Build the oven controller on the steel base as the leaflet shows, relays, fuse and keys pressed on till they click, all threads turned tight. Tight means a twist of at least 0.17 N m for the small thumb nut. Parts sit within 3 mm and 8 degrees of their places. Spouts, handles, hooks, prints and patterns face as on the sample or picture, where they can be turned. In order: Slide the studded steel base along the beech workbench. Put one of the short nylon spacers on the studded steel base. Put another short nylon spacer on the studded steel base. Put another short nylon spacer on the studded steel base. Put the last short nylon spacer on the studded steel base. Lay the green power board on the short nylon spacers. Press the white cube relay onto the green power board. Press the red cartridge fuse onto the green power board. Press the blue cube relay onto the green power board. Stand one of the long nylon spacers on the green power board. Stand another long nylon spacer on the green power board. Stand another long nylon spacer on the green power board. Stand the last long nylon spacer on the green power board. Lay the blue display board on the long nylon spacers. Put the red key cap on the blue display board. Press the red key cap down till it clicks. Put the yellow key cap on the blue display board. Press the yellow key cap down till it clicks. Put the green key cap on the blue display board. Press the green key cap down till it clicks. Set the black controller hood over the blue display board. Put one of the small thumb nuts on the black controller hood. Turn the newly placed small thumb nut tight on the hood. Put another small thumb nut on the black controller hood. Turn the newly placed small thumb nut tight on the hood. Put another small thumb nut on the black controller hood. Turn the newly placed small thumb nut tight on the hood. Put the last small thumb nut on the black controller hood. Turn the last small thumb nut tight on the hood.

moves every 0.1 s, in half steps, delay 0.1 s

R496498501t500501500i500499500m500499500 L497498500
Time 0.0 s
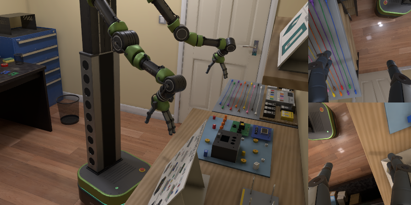C524 R511656537500600500578500438126t500425646i512574647m488574647e467570584 L616656737500600500422500562126t500575645i512426647m488426647e544582723

R504496501499494496500t500505500i500495500m500495500 L494498511500498500500
R517494497500484489500 L493498530500494500500
R537490497500468480500t500504500i500496500m500496500 L487496555500488500500
R554484494499454473500t500504500i500496500m500496500 L481496581500482500500
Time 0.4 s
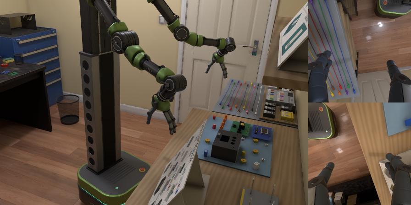C524 R514656536505600500583496444121t500430646i512568647m488568647e468570584 L615656741500600500420500560126t500575645i512426647m488426647e544582725

R565480497497444469500t500504500i500496500m500496500 L476496595500478500500
R565478500497438469500t500504500i500496500m500496500 L470498603500476500500
R564474502496436470500t500504500i500496500m500496500 L467498603501476499500
R558472502496434473500t500504500i500496500m500496500 L463498602501476499500
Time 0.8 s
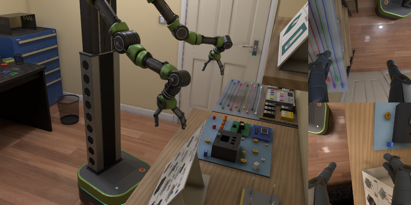C524 R526652536522597504595479476111t500435646i512563647m488563647e469571587 L611656758500600500413500548126t500575645i512426647m488426647e543582733

R554472503494434475500t500504499i500497499m500497499 L460498599501476499500
R549472504494432477500t500504499i500497499m500497499 L456498597500476500500
R544470507493432482500t500504500i500496500m500496500 L452500596499476499500
R538468507490432484500t500506500i500495500m500495500 L449500593499478499500
